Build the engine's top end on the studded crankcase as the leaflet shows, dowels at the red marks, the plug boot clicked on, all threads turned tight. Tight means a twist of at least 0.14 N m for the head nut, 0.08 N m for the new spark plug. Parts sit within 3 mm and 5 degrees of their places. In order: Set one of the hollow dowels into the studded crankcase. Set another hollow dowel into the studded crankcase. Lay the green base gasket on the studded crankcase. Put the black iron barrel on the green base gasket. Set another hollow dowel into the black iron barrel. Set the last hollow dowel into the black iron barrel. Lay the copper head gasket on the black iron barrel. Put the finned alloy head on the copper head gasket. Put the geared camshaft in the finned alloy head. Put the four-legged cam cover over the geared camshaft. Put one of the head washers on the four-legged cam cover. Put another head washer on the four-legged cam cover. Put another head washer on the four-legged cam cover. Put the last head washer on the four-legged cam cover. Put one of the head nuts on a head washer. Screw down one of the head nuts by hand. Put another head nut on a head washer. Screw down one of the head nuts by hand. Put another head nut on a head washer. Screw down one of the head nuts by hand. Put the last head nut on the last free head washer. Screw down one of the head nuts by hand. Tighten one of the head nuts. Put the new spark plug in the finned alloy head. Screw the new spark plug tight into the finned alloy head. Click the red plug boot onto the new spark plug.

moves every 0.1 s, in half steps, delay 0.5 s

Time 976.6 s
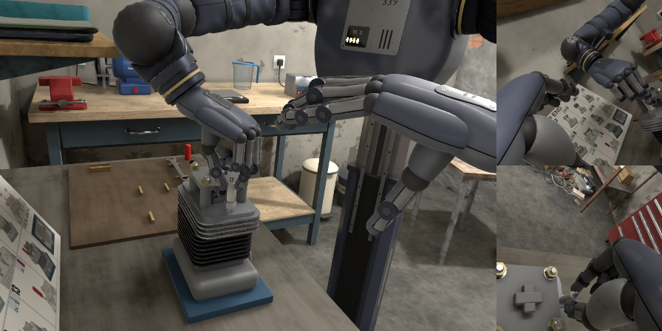C522 R499553376506600499599494484001t515534625i516558626m506543574r490540566l479539560e464502454 L524529333449576540560565453096t515512623i521394624m504393625r487393621l472397603e613525355

R497496503498562499500t507516495i503483493m500500497r500500497l500500498e496400507
R497498503498552499500m500500497l500500498
R497498503500548500500t509516495m500500497r500501497l500500498e512432489
R497498503500546500500
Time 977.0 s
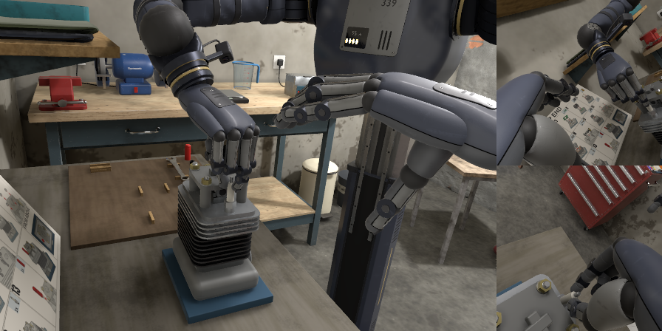C522 R499553376504600496575495434000t512537623i516556625m506544571r490540562l479539556e456498466 L524529334449576540560565453096t515512623i521394624m504393625r487393621l472397603e613525355

R496498505500552500500t511515495i503485494m500500497l500501499
R498498506500562500500t511514495r499501498l500501499
R499498504500568500500e505526483
R499498504500578500500t512512496i501486494m500501499r500501499l500501499
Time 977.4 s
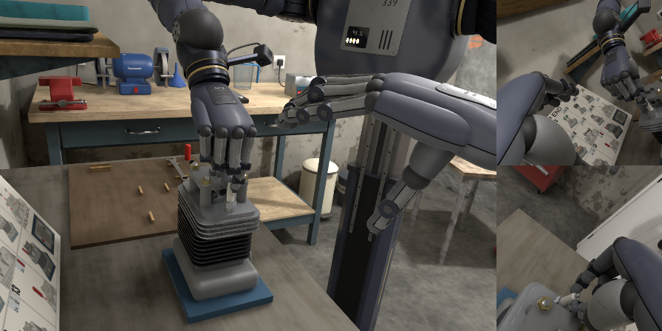C522 R500553376502600495540494408000t510537623i516555625m507544567r490540559l479539554e454480468 L524529333449576540560565453096t515512623i521394624m504393625r487393621l472397603e613525355

R501498503499594502500r500502499e531522443
R499498502501606503500t513511496m500501499l500501499
R504498501499610502500t512512496i502485494e558516415
R509498499499606502500t510513496i502485494l500501500
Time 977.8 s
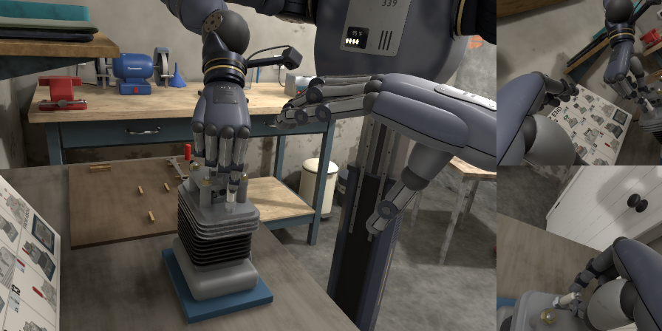C522 R499553376501600494500494400000t510538623i518555625m507544564r490541557l479540552e455477466 L524529333449576540560565453096t515512623i521394624m504393625r487393621l472397603e613525355

R512498495501600503500t503512495i503486494
R513498492502584501500t503511496i502489495m500500501e561524437 L506500495
R509498490500560500500t503503499i501497498m500499505r500500503l500500502
R509498490500538500500t504492502i499507501m500499506r500496505l501498504
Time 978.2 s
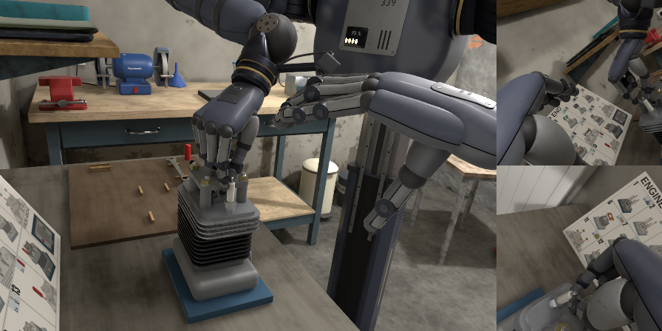C522 R498553377497600495443495418000t512539623i516554625m507545563r490543556l478541551e460482456 L523529334449576540560565453096t515512623i521394624m504393625r487393621l472397603e613525355

Rt504488503i498511502m500499506r500497509l501497507
Rt506486504i498511502l500499504
R501500496499502502500t506489503i498506501m500500502l500500502
Rt502496501m500500502l500500502 L498500499
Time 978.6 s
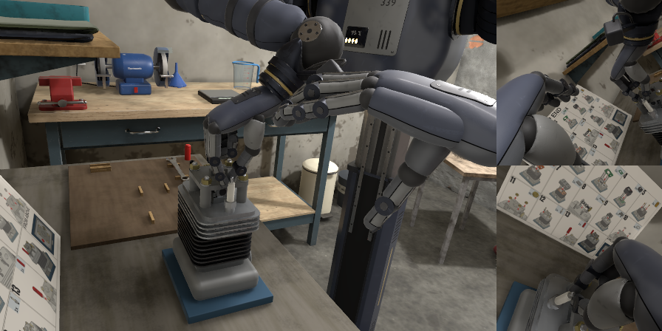C522 R498553378494600500402494481000t511543621i517552624m507545563r490543556l478542551e473487442 L523529334449576540560564453096t515512623i521394624m504393625r487393621l472397603e613525355

Rt500501500m500500502r500500501
Rt499503499m500500502
Rt499502499m499500502l501500501
Ri500499500m499500502 L500500500
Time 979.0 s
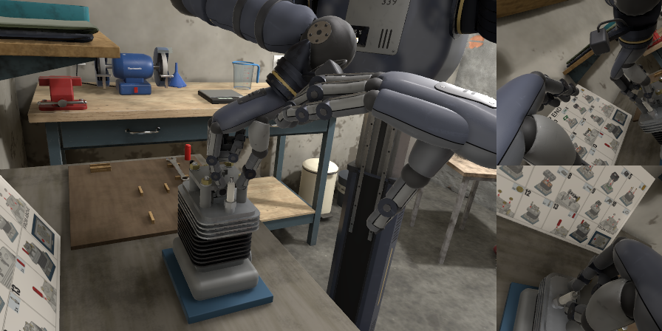C522 R499553376494600500400494492007t515531625i515563626m507544570r490540565l478540557e476489438 L524529333449576540560565453096t515512623i521394624m504393625r487393621l472397603e613525355

L501500498
Rm500500501
R500498500503496499500t500499500i500501499
R501498498510492501500
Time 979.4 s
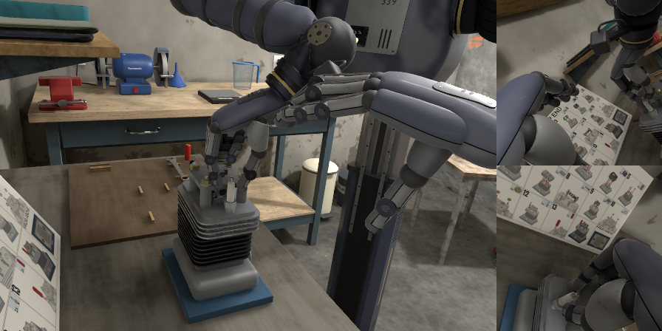C522 R499553377494600500400494493008t516531625i515563626m507544572r490540566l478539559e477489438 L523529334449576540560565453096t515512623i521394624m504393625r487393621l472397603e613525355

R501500496516488501500t500499500i500502500
R503500497522482503500t500499500 L502500501
R502500494524480505500t500498500
R501500496524482505500i500501500
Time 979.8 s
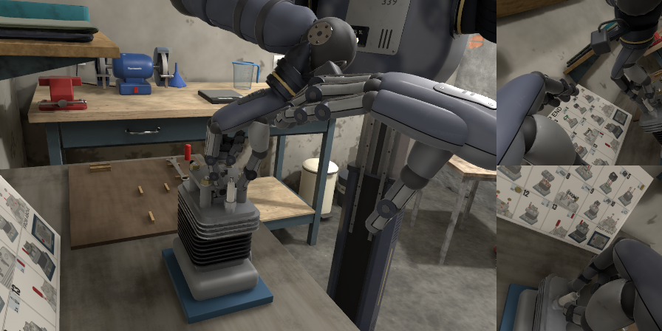C522 R499553377494600500400494493007t515531624i515563626m506543574r490540566l479539560e476489438 L523529333449576540560565453096t515512623i521394624m504393625r487393621l472397603e613525355

R501500496524482505500i500502500e516504490
R501500496523480507500t500499500e516518490
R503502497523480507500t500498500e516524490
R503502497522482509500e518524489
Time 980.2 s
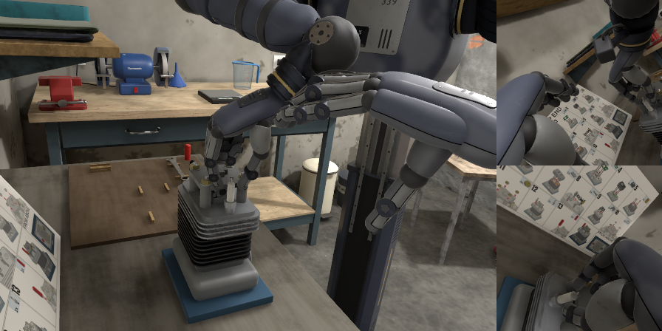C522 R499553376491599513402494481009t515530624i515564625m506544574r490540566l479539560e478488437 L524529334449576540560565453096t515512623i521394624m504393625r487393621l472397603e613525355

R501504496518482508500i499501500e516518490
R503512497515486507500e514522494
R502522501511490505500e511528497
R502526501i500501500e509528499
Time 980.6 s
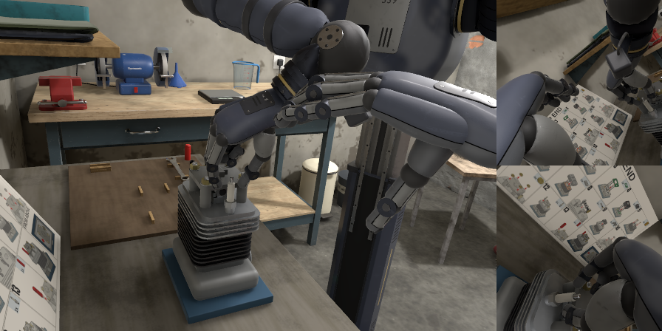C522 R499553376485595527405494468011t515528624i516566625m506544574r490540566l479539560e482489434 L524529334449576540560565453096t515512623i521394624m504393625r487393621l472397603e613524355

R500526500e504524501
R500524500e501524504
R499520502e501520503
Re499512502
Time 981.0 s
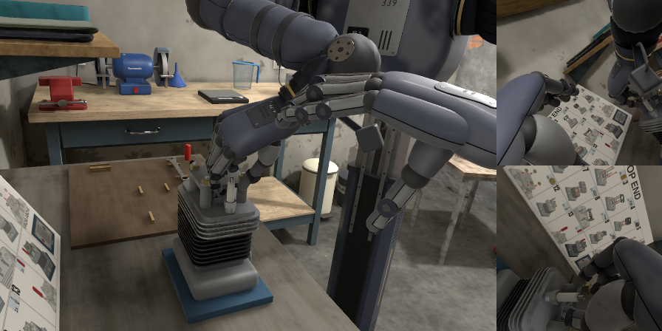C522 R499555376475589539411495455013t515526624i515566625m506544574r490540566l479539560e486494432 L524529333449576540560565453096t515512623i521394624m504393625r487393621l472397603e613525355

hold
Rm500500502
Rt500507500i500495500
Rt500510500
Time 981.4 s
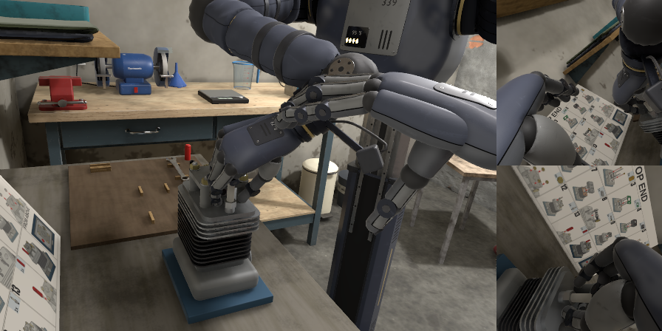C522 R500560375474588539412495453014t515526624i515567625m506544573r490540566l479539560e487499432 L524529333449576540560565453096t515512623i521394624m504393625r487393621l472397603e613525355

Rt500505500i500495500
Rt500499500i500494500m500500501
Rt500504499i500496499
Rt502518494i503484494m500500499r500501498l500500498
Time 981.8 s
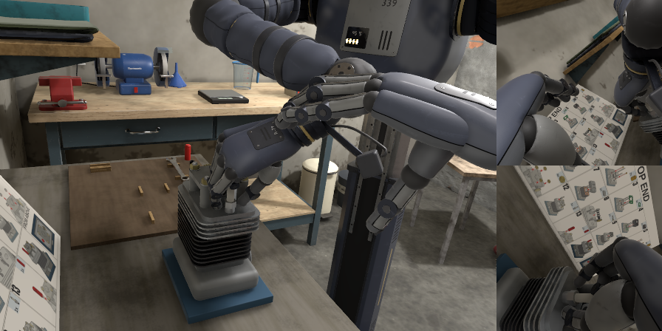C522 R500560375474588540412495453014t515526624i515567625m506544573r490540566l479539560e488500432 L524529333449576540560565453096t515512623i521394624m504393625r487393621l472397603e613525355

Rt503531487i505473487m500500497r500500497
Rt505537482i507468482m500500497r500500497l501500497
R497502503500504500500i506468482m500500497r500500497
R497502503500510500500i507467482m500500497r500500497l501501498
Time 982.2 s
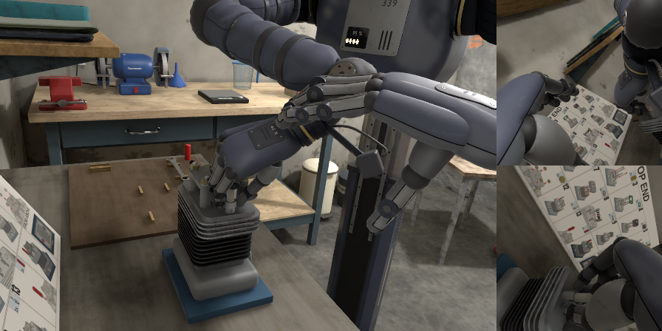C522 R500560375474588540412495453006t515531625i515561626m506544573r490540566l479539560e488500432 L524529333449576540560565453096t515512623i521394624m504393625r487393621l472397603e613525355

R497502503500518500500m500500497r500500497l500500498
R495502503500526500500i507468483m500500497r500500497l500500498
R495502503500528500500t503533484i506469484m500500497l500500498
R495500503500528500500t504532485i506471485m500500497r500501497l500501498e521494488
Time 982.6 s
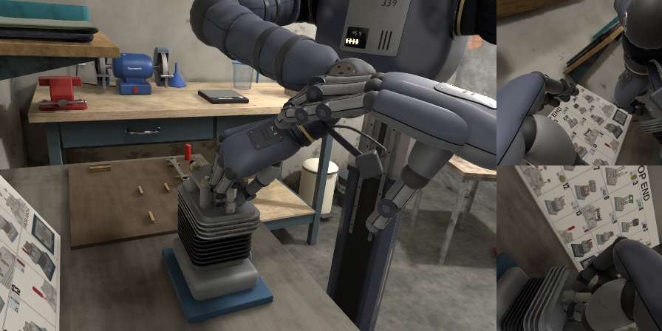C522 R500560375474588540412495453002t516534624i516559625m506544570r490540564l479539557e488501432 L524529333449576540560565453096t515512623i521394624m504393625r487393621l472397603e613525355

R497500503499522502500t505531486i505473486m500500497l500501498
Rt506529487i505474487l500501498
Ri504475488r500501499
Rl500501499
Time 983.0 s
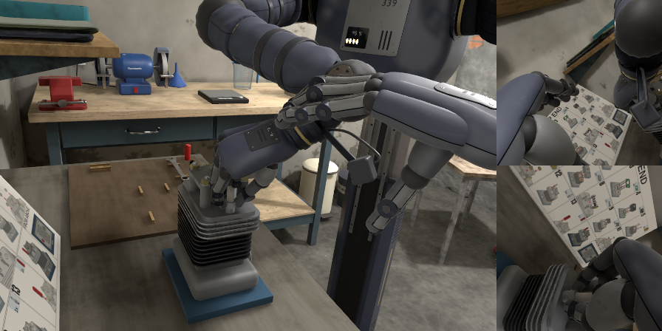C522 R500561375480588543406495467002t515534624i516558625m507545567r490540560l479540554e490502430 L524529333449576540560565453096t515512623i521394624m504393625r487393621l472397603e613525355

Ri504476489r499501499
R497500503499506497500t506529488r499501499e498490499
R497500503499518497500e512486489
R497500503500526500500e521486488
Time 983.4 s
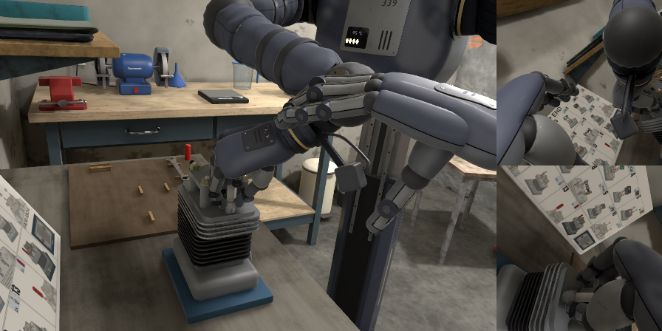C522 R499561375485588545402494479002t513534624i517558624m507545563r490541557l478541551e494501428 L524529333449576540560565453096t515512623i521394624m504393625r487393621l472397603e613525355

R497502503502524501500
R497502503500518500500t508529487i503477489m500501499r500501499e512494495
R498500506t509529488i503478490
hold
Rt510530487
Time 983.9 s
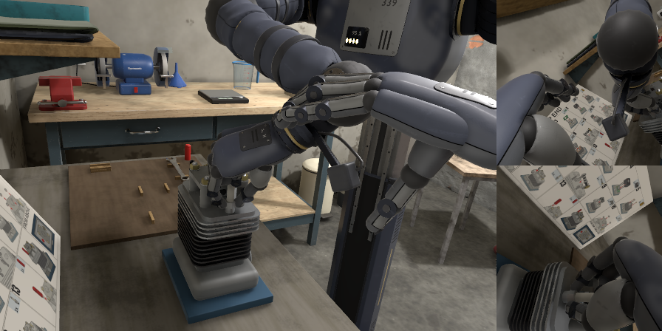C522 R499561375489588546401495487003t513534624i517558624m507545563r490542556l478542551e495500428 L524529333449576540560565453096t515512623i521394624m504393625r487393621l472397603e613525355

hold
Rt506517495i502488496
Rt500502500i500499500
Rt500499500i500501500
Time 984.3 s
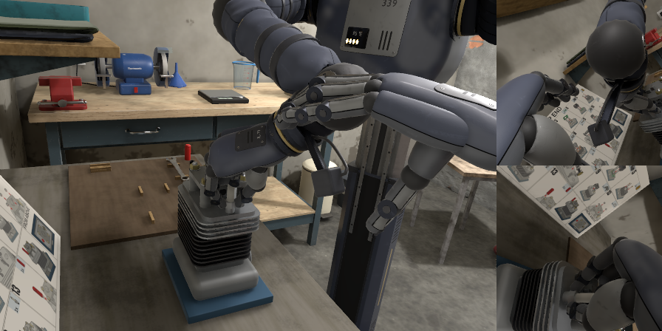C522 R499561375493588546400494497003t512533624i517557624m507545562r490543556l478542551e498498426 L524529333449576540560565453096t515512623i521394624m504393625r487393621l472397603e613525355

Rt500498500i499502500
Rt500497499i500503499
Rt501494499i500506500m500500502r500499502l500499501
Rt502495500i499508501m500500504r500498504l500498504
Rt502498500i498505501m500497505l501497504
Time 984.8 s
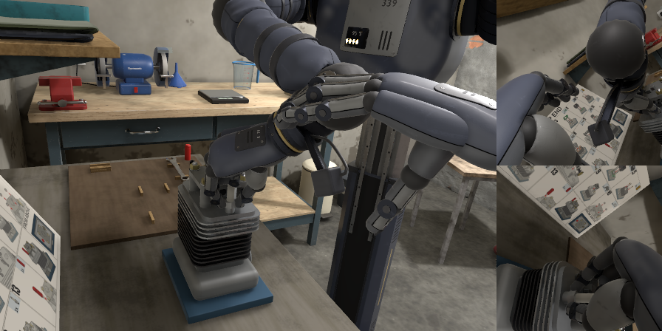C522 R499561375494588547400494497004t512532625i517558624m507545562r490543556l478542551e498498426 L524529333449576540560565453096t515512623i521394624m504393625r487393621l472397603e613525355

Rm500497508r500499506l501499505
Rt501501500m499499509
Rm499501509r500500504l500500503
Rm499502508
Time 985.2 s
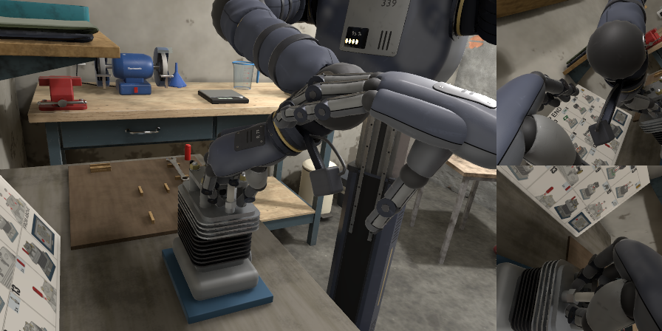C522 R499561376494588547400495497010t512529624i517562624m507545563r490543556l478542551e498498426 L524529334449576540560565453096t515512623i521394624m504393625r487393621l472397603e613525355

Rm500502507r500500502l500500502
Rm500502507
hold
Rm499502506r500500501
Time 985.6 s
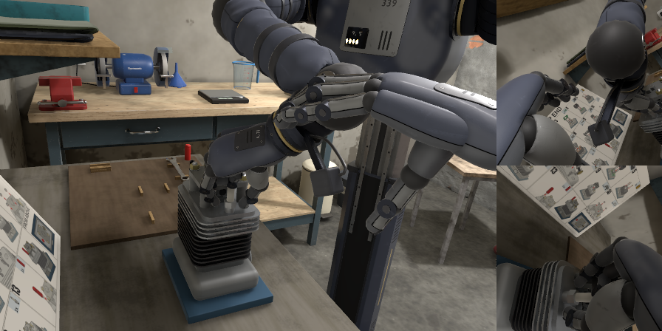C522 R499561375494588547400495497013t514526624i515567625m507542569r490541562l479539556e498498426 L524529333449576540560565453096t515512623i521394624m504393625r487393621l472397603e613525355

Rm499503505
hold
hold
hold
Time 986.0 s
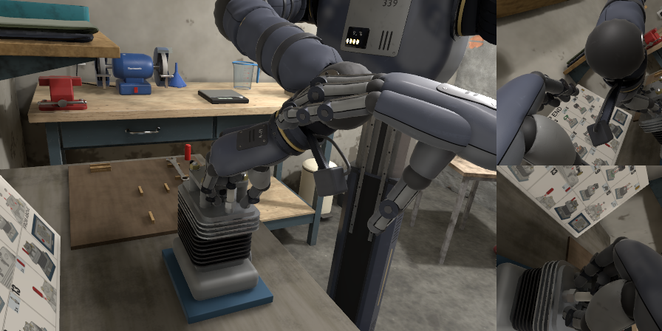C522 R500560375493588547400494497013t514527624i515567625m506543575r490541566l478539559e498498426 L524529333449576540560565453096t515512623i521394624m504393625r487393621l472397603e613525355

Rt501500500
hold
Rm500502504
R498502508498498499500
R500488508496492499500m500501503
R500476508494486498500
R499468510492482500500
R501470509488478498500m500499499
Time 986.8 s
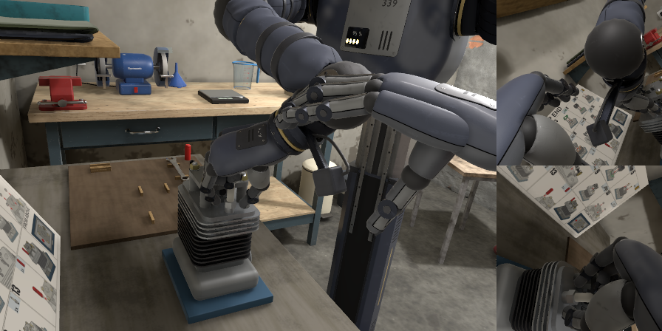C522 R499560375494588547400494497014t515527624i515567625m506544575r490541566l478539559e498498426 L524529333449576540560565453096t515512623i521394624m504393625r487393621l472397603e613525355

R501480504486478498500m500499497e457498524
R499492502486480498500m500500498e461504523
R499498502485480495500m500499498
R499500504483480495500
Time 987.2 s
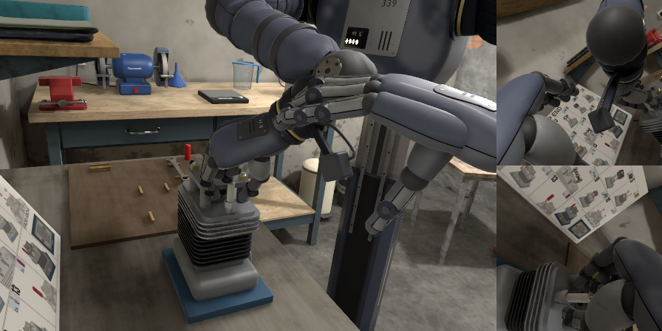C522 R499558375491589545401495491015t515527624i515567625m506545578r490541566l478539559e495496427 L523529333449576540560565453096t515512623i521394624m504393625r487393621l472397603e613525355

R499498504483480495500e466482521
R501498504485480495500m500500499
R501498504485480493500m500500499
R499500504486480491500
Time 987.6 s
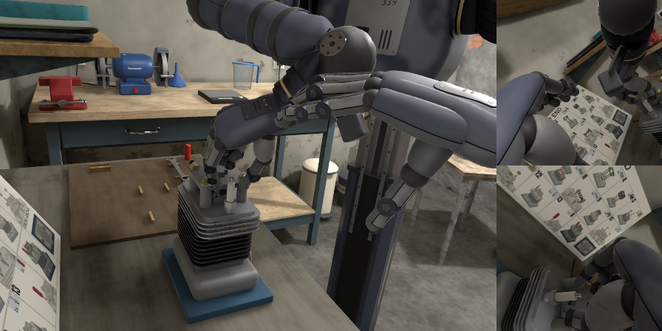C522 R499553376486593533404494474014t515527624i515566625m506545576r490541566l478539559e486494432 L524529334449576540560565453096t515512623i521394624m504393625r487393621l472397603e613525355

R497500503484478491500
R497500503484478491500
R499500504486480491500
R499500504486480491500e468510536
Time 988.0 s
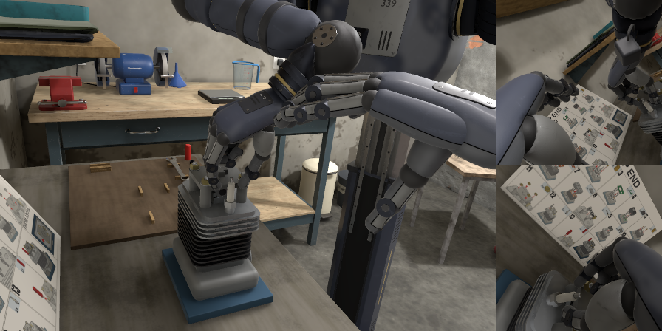C522 R499553376485597520408494462014t515527624i515566625m506544575r490541566l478539559e478491437 L524529334449576540560565453096t515512623i521394624m504393625r487393621l472397603e613525355

R499500504488478492500
R499502502492476493500t500501500i500499500
R499502502495476494500t500506499i501495499m500500499r500500499l501500499
R499500502499474497500t500501500i501500500m500499500r500499500l501500500
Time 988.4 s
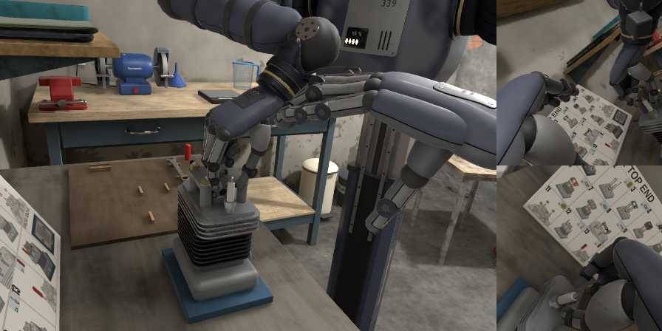C522 R499553376489599507415494448014t515527624i515566625m506544574r490541566l478539559e470491444 L524529333449576540560565453096t515512623i521394624m504393625r487393621l472397603e613525355

R500500500500474500500t501505499i501495499m500500499r500500499l500500499
R500500500500474500500t500498501i500502501m500500501r500500501l500500501
R500500500500472500500t500503499i500497499m500500499r500500499l500500499
R497500501500472500500t499498501i499502501
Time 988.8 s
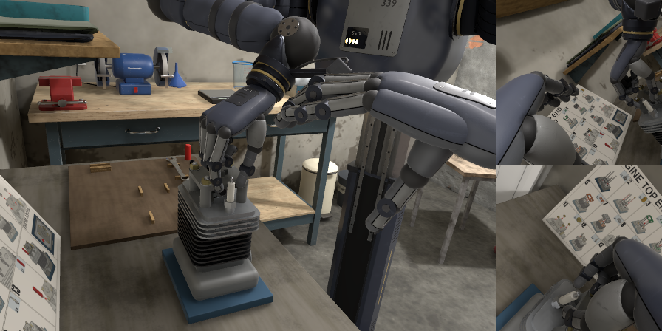C522 R499554377494600497424494435013t515527624i515566625m506544574r490541566l478539559e464492451 L524529334449576540560565453096t515512623i521394624m504393625r487393621l472397603e613525355

R497500501500474500500t498497501m500500501r500500501l500500501e488490519
R497500501498474499500t498497501m500500501r500500501l500500501
R499500502498474499500t497497501
R497502503500474500500
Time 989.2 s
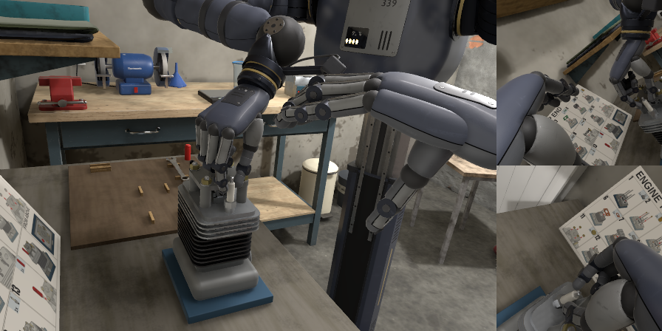C522 R499554376496600495441494420008t516531624i516564625m506544574r490540566l479539559e461492456 L524529334449576540560565453096t515512623i521394624m504393625r487393621l472397603e613525355

R497502503500474500500t496496501
R495502503500474500500i500499500
R495502503500472500500t495495501
R495502503501474498500e494486513
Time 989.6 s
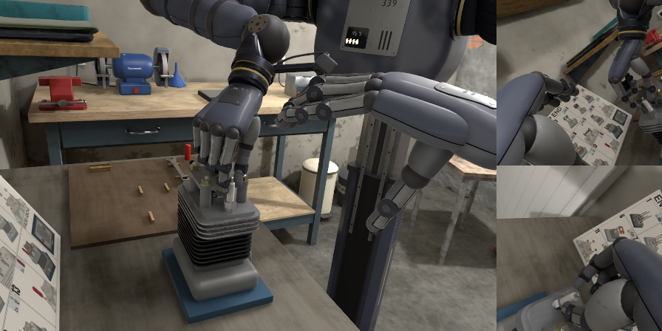C522 R499553376497600494458493409008t517531624i515565626m506543574r490540566l478539559e458490461 L524529333449576540560565453096t515512623i521394624m504393625r487393621l472397603e613525355

R497504503503478499500t494495501
R495504503502482501500t494494501
R495504503500490500500t494493500
Rt494492500
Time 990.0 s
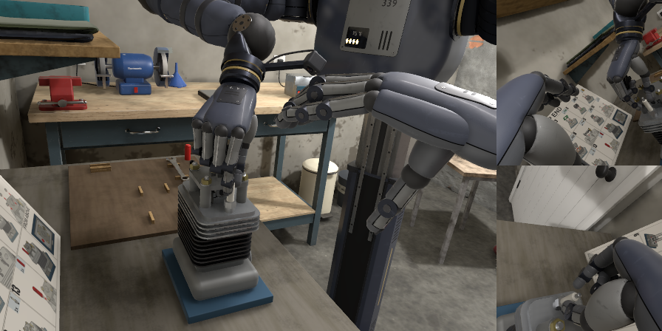C522 R499553376498600493475493403007t518532624i515565626m506543574r490540566l478539559e456489465 L524529333449576540560565453096t515512623i521394624m504393625r487393621l472397603e613525355

hold
Rt495492501
R494504505502502501500t495491502
R494500505502506501500
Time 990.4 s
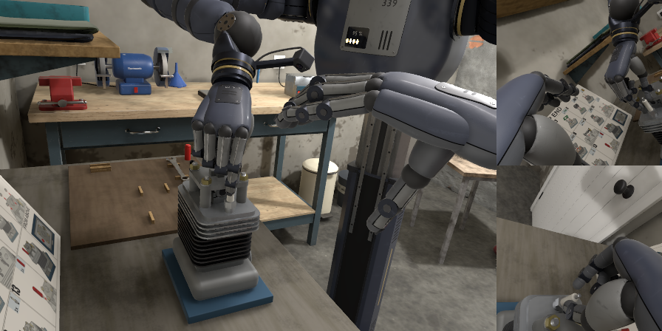C522 R499553376500600494493494400006t516533624i515564626m506543574r490540566l478539559e454487467 L524529333449576540560565453096t515512623i521394624m504393625r487393621l472397603e613525355

R494498505500512500500t495490502
R496500505500516500500
R499504504502520501500t498492501
R499506502502522501500
R500506500500520500500t501496501
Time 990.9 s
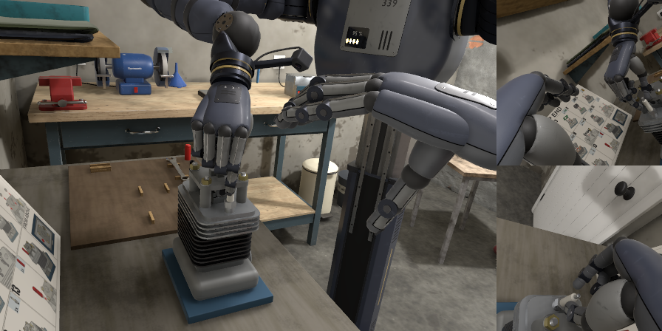C522 R499553376500600494493494400007t515532624i515564626m506543574r490540566l478539559e454487467 L524529333449576540560565453096t515512623i521394624m504393625r487393621l472397603e613525355

R502506501500520500500t502497501
R501506503500522500500t504498500
R501506503501522498500t505499500
R504506501501520498500t506500500
